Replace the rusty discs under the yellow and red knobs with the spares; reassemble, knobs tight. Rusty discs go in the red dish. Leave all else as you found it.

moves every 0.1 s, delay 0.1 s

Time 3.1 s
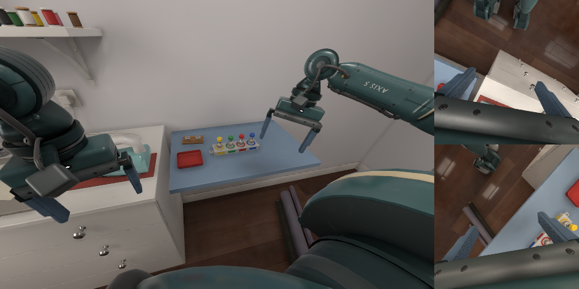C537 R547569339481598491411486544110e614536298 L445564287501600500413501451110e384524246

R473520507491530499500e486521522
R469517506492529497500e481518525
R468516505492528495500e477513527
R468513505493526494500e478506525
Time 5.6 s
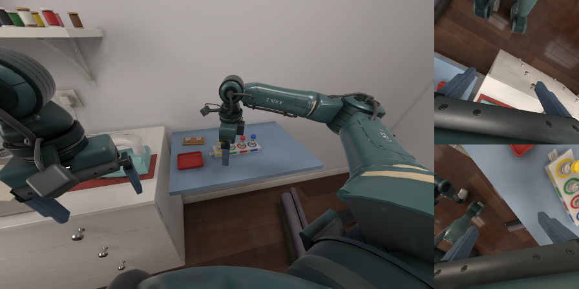C537 R510585348500600500520500598110e582541330 L446566289501600500412501452110e384525248

B524471518
B527468521
B529466522
B530464523
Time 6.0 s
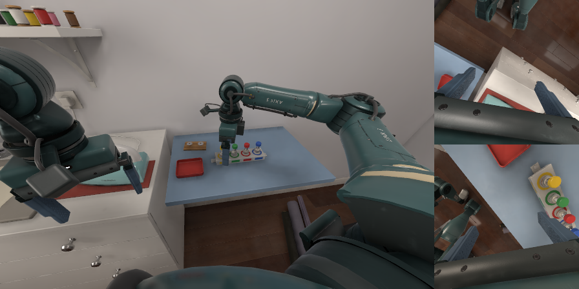C538 R508590350500600500519500598110e581546330 L445570291501600500413501451110e383530248

B529465522
B528467521
B525470520
B522473518
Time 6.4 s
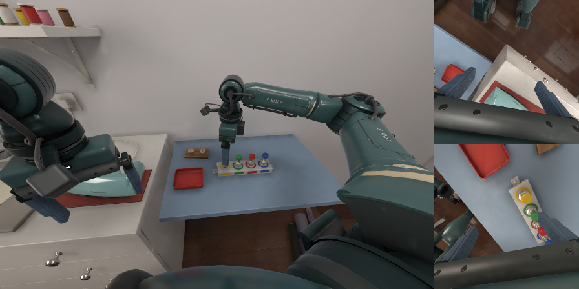C538 R512587348500600499519500598110e584542329 L449567288501600500413501451110e388526246

B518478514
B513484510
R499500499501501500500 B508490506
hold
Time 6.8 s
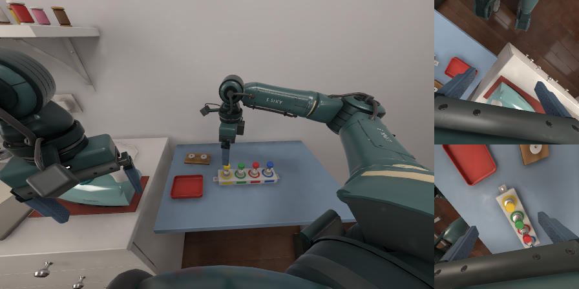C538 R510585347500600499520501598110e582540328 L446565288501600500412501452110e384524247

hold
hold
hold
hold
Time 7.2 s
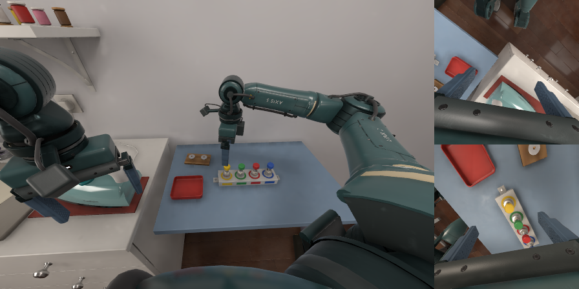C537 R510585346500600500521500598110e582540328 L446565288501600500412501452110e384524247

R502501501500511500460
R503502502500523500460
R502505502500536500460
R501508501500546501460
